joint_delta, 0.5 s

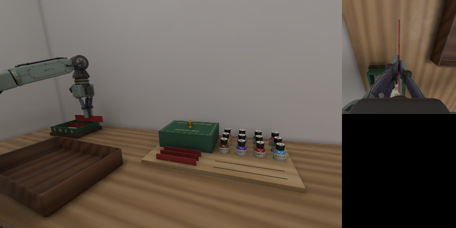R joints -55 101 79 80 -100 -103 69, 782 143 126, -1 0 -100, -100 9 1, 2. Torso joints 612. Base. Camera 143 -510 293, 92 31 -23, 31 -95 -6

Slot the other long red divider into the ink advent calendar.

R515500528277546499716498 B500500500
